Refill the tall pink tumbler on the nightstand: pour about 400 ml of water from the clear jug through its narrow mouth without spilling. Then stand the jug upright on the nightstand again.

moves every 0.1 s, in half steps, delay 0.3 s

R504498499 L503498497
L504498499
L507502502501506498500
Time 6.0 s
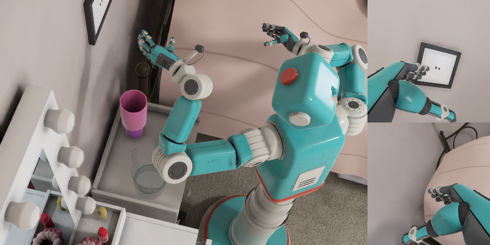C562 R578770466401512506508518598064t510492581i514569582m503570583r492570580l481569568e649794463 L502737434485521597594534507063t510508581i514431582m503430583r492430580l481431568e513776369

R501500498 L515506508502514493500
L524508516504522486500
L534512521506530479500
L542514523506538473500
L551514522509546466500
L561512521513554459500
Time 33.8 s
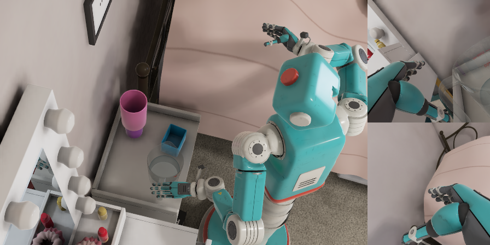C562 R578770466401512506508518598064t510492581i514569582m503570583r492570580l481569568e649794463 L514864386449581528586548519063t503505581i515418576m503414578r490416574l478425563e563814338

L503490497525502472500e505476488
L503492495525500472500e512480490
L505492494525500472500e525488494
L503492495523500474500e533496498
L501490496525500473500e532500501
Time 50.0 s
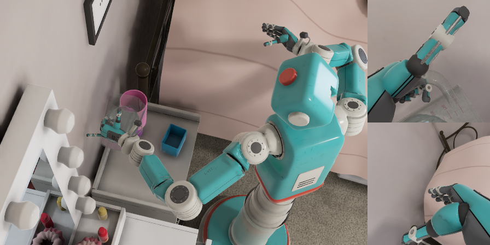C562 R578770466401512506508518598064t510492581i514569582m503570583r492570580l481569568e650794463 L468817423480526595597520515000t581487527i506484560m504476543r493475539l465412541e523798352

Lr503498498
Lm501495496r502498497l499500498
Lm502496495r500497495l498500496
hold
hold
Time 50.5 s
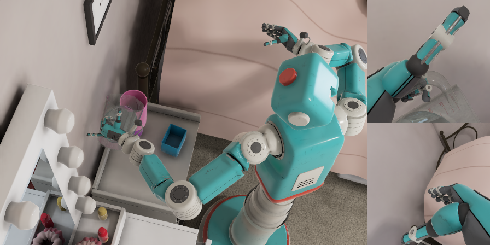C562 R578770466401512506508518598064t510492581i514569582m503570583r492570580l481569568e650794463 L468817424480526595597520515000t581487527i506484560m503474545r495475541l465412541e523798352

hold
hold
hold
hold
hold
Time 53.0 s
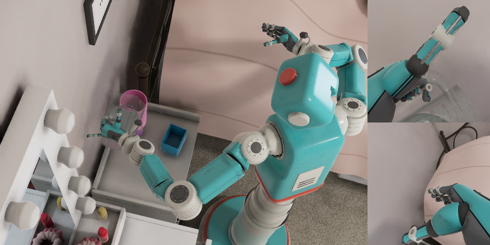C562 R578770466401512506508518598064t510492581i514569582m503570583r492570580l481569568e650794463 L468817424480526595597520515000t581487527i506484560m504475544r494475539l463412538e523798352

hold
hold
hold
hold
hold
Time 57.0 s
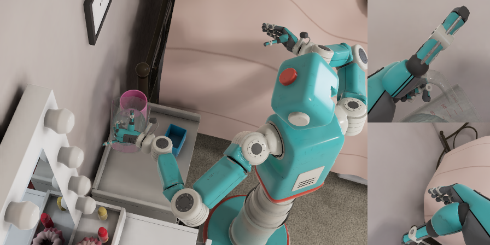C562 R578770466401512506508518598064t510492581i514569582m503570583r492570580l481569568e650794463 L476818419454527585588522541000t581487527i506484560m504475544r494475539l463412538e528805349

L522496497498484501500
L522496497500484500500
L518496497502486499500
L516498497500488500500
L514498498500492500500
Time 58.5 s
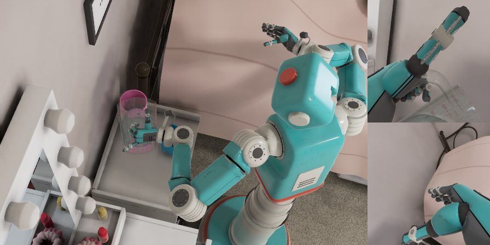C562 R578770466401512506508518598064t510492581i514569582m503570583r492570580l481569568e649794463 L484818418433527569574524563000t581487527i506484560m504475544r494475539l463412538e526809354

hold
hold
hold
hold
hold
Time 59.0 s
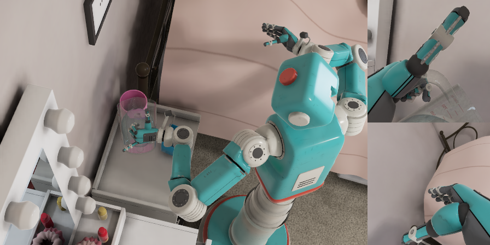C562 R578770466401512506508518598064t510492581i514569582m503570583r492570580l481569568e649794463 L484818418433527569574524563000t581487527i506484560m504475544r494475539l463412538e526809354

hold
hold
hold
hold
hold
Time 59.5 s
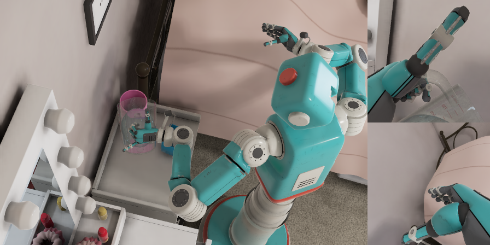C562 R578770466401512506508518598064t510492581i514569582m503570583r492570580l481569568e649794463 L484818418433527569574524563000t581487527i506484560m504475544r494475539l463412538e526809354

hold
hold
hold
hold
hold
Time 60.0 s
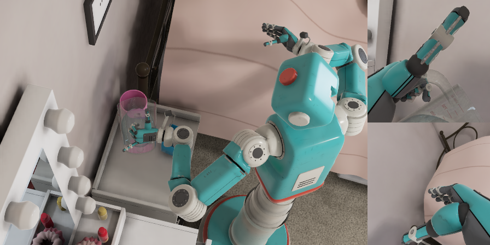C562 R578770466401512506508518598064t510492581i514569582m503570583r492570580l481569568e649794463 L484818418433527569574524563000t581487527i506484560m504475544r494475539l463412538e526809354

hold
hold
hold
hold
hold
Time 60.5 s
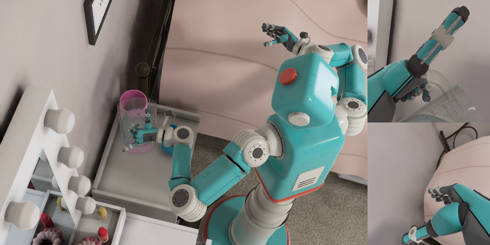C562 R578770466401512506508518598064t510492581i514569582m503570583r492570580l481569568e649794463 L484818418433527569574524563000t581487527i506484560m504475544r494475539l463412538e526809354

hold
hold
hold
hold
hold
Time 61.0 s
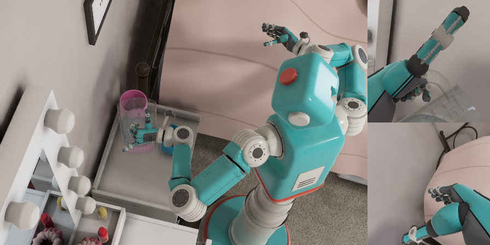C562 R578770466401512506508518598064t510492581i514569582m503570583r492570580l481569568e649794463 L484818418433527569574524563000t581487527i506484560m504475544r494475539l463412538e526809354

hold
hold
hold
hold
hold
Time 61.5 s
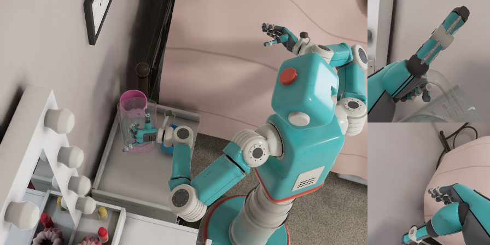C562 R578770466401512506508518598064t510492581i514569582m503570583r492570580l481569568e649794463 L484818418433527569574524563000t581487527i506484560m504475544r494475539l463412538e526809354

hold
hold
hold
hold
hold
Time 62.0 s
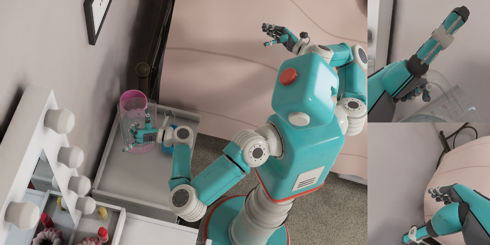C562 R578770466401512506508518598064t510492581i514569582m503570583r492570580l481569568e649794463 L484818418433527569574524563000t581487527i506484560m504475544r494475539l463412538e526809354

hold
hold
hold
hold
hold
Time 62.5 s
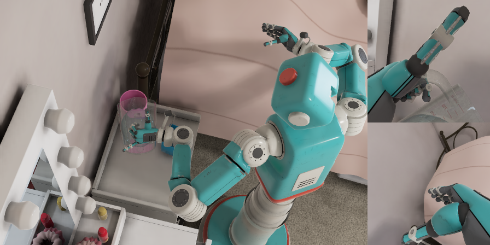C562 R578770466401512506508518598064t510492581i514569582m503570583r492570580l481569568e649794463 L484818418433527569574524563000t581487527i506484560m504475544r494475539l463412538e526809354

hold
hold
hold
hold
hold
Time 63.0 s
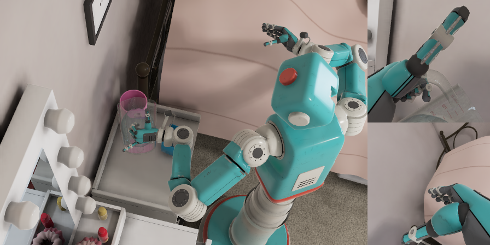C562 R578770466401512506508518598064t510492581i514569582m503570583r492570580l481569568e649794463 L484818418433527569574524563000t581487527i506484560m504475544r494475539l463412538e526809354

hold
hold
hold
hold
hold
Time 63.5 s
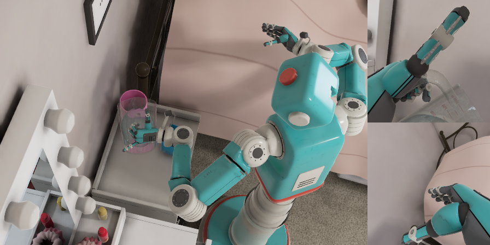C562 R578770466401512506508518598064t510492581i514569582m503570583r492570580l481569568e649794463 L484818418433527569574524563000t581487527i506484560m504475544r494475539l463412538e526809354

hold
hold
L504484499498500499500
L504474501495500497500
L505476503493500498500
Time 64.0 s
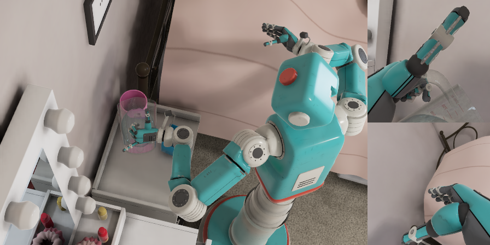C562 R578770466401512506508518598064t510492581i514569582m503570583r492570580l481569568e649794463 L484818418433527569574524563000t581487527i506484560m504475544r494475539l463412538e526809354

L503486503491500497500
L504490505486500496500
L504490505484498496500
L504488505484498496500
L504488507484500496500
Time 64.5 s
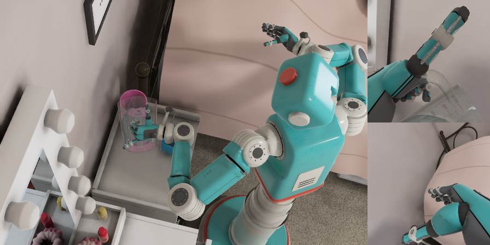C562 R578770466401512506508518598064t510492581i514569582m503570583r492570580l481569568e649794463 L484815419433533567574527561000t581487527i506484560m504474544r494475539l463412538e524807355

L504490507486500496500
L502492506489500497500e490496516
L501492504491500497500e498510513
L502492501493500498500e502514512
L504492501493500498500e503516510
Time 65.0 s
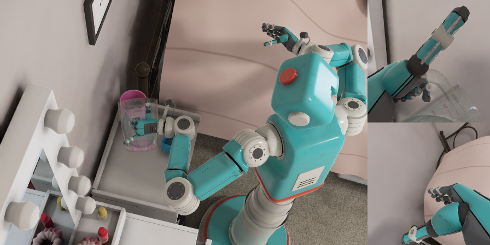C562 R578770466401512506508518598064t510492581i514569582m503570583r492570580l481569568e649794463 L485814421434543561575533558000t581487527i506484560m504474544r494475539l463412538e521805358

L502494501493500498500e501514510
L502494501495500497500e501512510
L502494501496500499500e501512510
L502494501494500500500e501512510
L502494501493500498500e500510513
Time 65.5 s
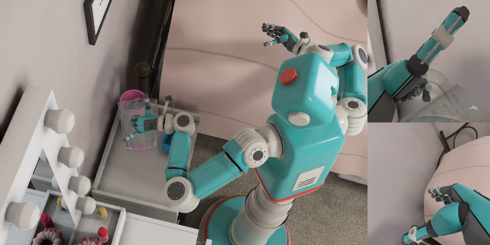C562 R578770466401512506508518598064t510492581i514569582m503570583r492570580l481569568e649794463 L484813422434548558575536555000t581487527i506484560m504474543r494475539l463412538e522809360

L502492501495500497500e499510511
L502494501495500497500e499510511
L502494501494500500500e500510513
L502494501494500500500e500508513
L502494501493500498500e500508513
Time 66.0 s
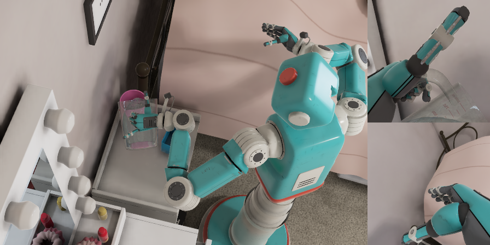C562 R578770466401512506508518598064t510492581i514569582m503570583r492570580l481569568e649794463 L484812423434552555575539554000t581487527i506484560m504474543r494475539l463412538e523812362

L504494501493500498500e500508513
L504494501493500498500e498506513
L502494501493500498500e498506513
L502494501493500498500e498506513
L502494501493500498500e498506513
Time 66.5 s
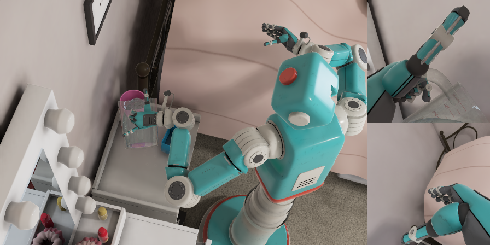C562 R578770466401512506508518598064t510492581i514569582m503570583r492570580l481569568e649794463 L484812424435555552575541551000t581487527i506484560m504474543r494475539l463412538e523815364

L502494501493500498500e498506513
L503494503493500498500e497506511
L502494501493500498500e498504513
L502494501493500498500e497502511
Le497502509
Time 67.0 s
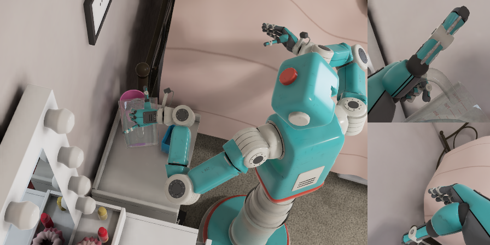C562 R578770466401512506508518598064t510492581i514569582m503570583r492570580l481569568e649794463 L484812425435559548576544549000t581487527i506484560m504474543r494475539l463412538e523816367

L502496501496500499500
hold
hold
hold
hold
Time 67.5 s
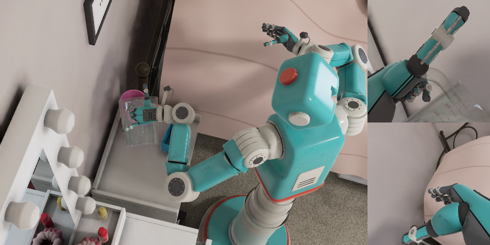C562 R578770466401512506508518598064t510492581i514569582m503570583r492570580l481569568e649794463 L484811426435562545576546546000t581487527i506484560m504474543r495475539l463412538e523817368

L503496497
hold
hold
hold
hold
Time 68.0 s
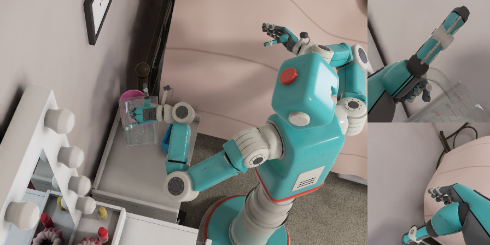C562 R578770466401512506508518598064t510492581i514569582m503570583r492570580l481569568e649794463 L484811426435562545576546546000t581487527i506484560m504474543r495475539l463412538e523817368

hold
hold
hold
hold
L504486499496500499500e502510514
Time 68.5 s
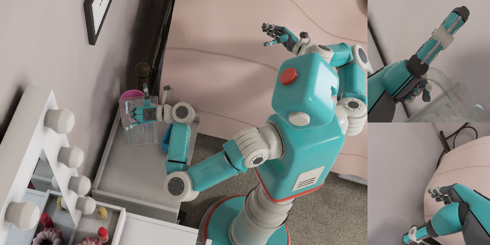C562 R578770466401512506508518598064t510492581i514569582m503570583r492570580l481569568e649794463 L484811426435562545576546546000t581487527i506484560m504474542r495475539l463412538e523817368

L502478501491502498500e505516524
L501484502489502497500e501512523
L499494502489500497500e496502516
L499500502489500497500
L499500502489500499500
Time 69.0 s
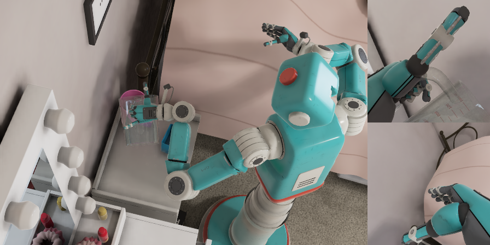C562 R578770466401512506508518598064t510492581i514569582m503570583r492570580l481569568e649794463 L484809426436563543576547544000t581487527i506484560m504474542r495475539l463412538e524819371

L501502504489500499500e496500514
L501500504489500497500
L501500502487500498500
L501498502489500497500e495500512
L502498499493500498500m499500500r498501500
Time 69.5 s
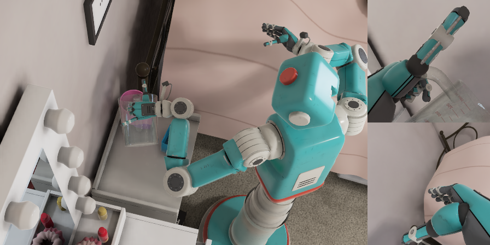C562 R578770466401512506508518598064t510492581i514569582m503570583r492570580l481569568e649794463 L483810427437568537577550540000t581487527i506484560m504474542r495475538l463412538e523818374

Lm498499500r497501501
Lr497501501
Lm498497499r498499500
Lm500496498r500498498
L502500499501500502500m501495497r502498497
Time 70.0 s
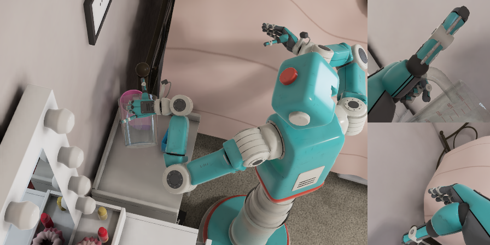C562 R578770466401512506508518598064t510492581i514569582m503570583r492570580l481569568e649794463 L483810428438571532578551536000t581487527i506484560m503475543r492476540l463412538e522818375

Lm503494497r504498496
L503496497r505498496
Lm503495498r504498497
Lm501497499r502499498
Lm500499500r499500499
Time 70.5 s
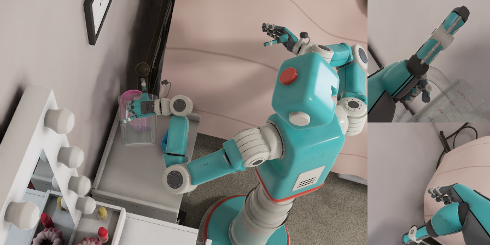C562 R578770466401512506508518598064t510492581i514569582m503570583r492570580l481569568e649794463 L483811428437571533577552537000t581487527i506484560m504472541r494474538l463412538e522819375

Lm497500501r495501500
Lm496501501r495501501
hold
Li500500499m500500499r501499500
L504498499m503499498r503498499
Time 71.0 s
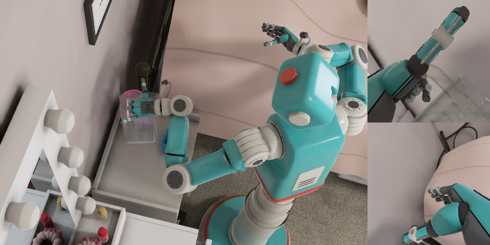C562 R578770466401512506508518598064t510492581i514569582m503570583r492570580l481569568e649794463 L483810428437571532577552537000t581487527i506484560m504473542r493476538l463412538e522818375

Lm504498497r505497499
L503498497i500500499m504498497r504497498e504508507
L505498496502500499500m502497498e509514508
L506498498506500500500m499498500r499499497e511516507
L508498498509502502500m497498501r495500498e512516507
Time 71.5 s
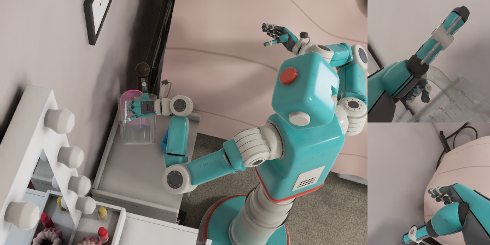C562 R578770466401512506508518598064t510492581i514569582m503570583r492570580l481569568e649794463 L483810428437571532577552536000t581487527i506484559m505474542r496474539l463412538e523819375

L509496495511502501500m495499502e514518506
L508494493513500502500m495499502r495500499e516518504
L508496491515500502500i499500498r496500499e520518502
L507496489515500502500i499500499m499500500r498500499e518518499
L507496488515500502500
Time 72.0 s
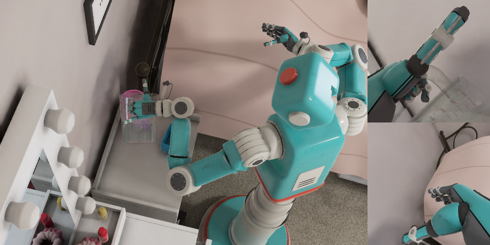C562 R578770466401512506508518598064t510492581i514569582m503570583r492570580l481569568e649794463 L484810428437568538577550539000t581487527i505484558m502473543r492475538l463412538e527824376

L507498488513500502500
L507498488511500503500
L505496488509500502500
L503496491506500500500
L502498493504500499500
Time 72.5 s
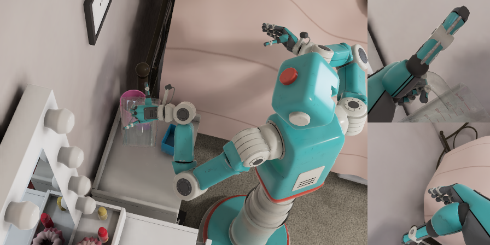C562 R578770466401512506508518598064t510492581i514569582m503570583r492570580l481569568e649794463 L485810425436561546576546546000t581487527i505484557m500473544r490476539l463412538e531827373

L503498497502500499500
hold
hold
hold
hold
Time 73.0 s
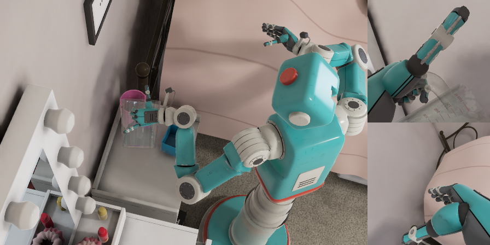C562 R578770466401512506508518598064t510492581i514569582m503570583r492570580l481569568e649794463 L485810424435558549576544548000t581487527i505484557m500474544r490476539l463412538e532828372

hold
hold
hold
hold
hold
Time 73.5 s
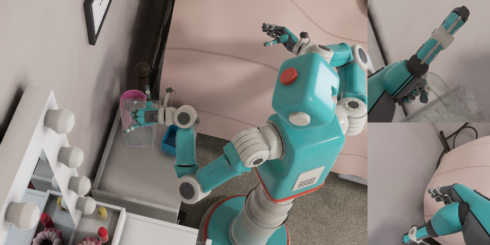C562 R578770466401512506508518598064t510492581i514569582m503570583r492570580l481569568e649794463 L485810424435558549576544548000t581487527i505484557m500474544r490476539l463412538e532828372

hold
hold
hold
hold
hold
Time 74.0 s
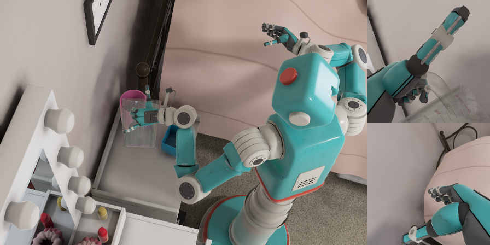C562 R578770466401512506508518598064t510492581i514569582m503570583r492570580l481569568e649794463 L485810424435558549576544548000t581487527i505484557m500474544r490476539l463412538e532828372

hold
hold
hold
hold
hold
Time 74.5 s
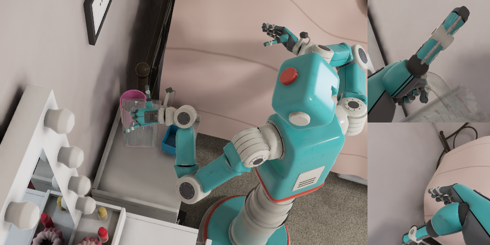C562 R578770466401512506508518598064t510492581i514569582m503570583r492570580l481569568e649794463 L485810424435558549576544548000t581487527i505484557m500474544r490476539l463412538e532828372

hold
hold
hold
hold
hold
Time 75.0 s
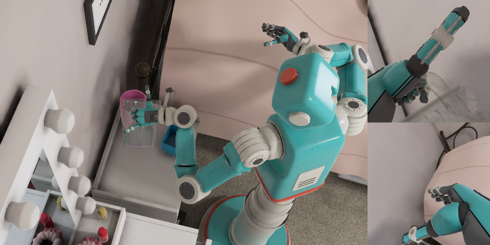C562 R578770466401512506508518598064t510492581i514569582m503570583r492570580l481569568e649794463 L485810424435558549576544548000t581487527i505484557m500474544r490476539l463412538e532828372

hold
hold
hold
hold
hold
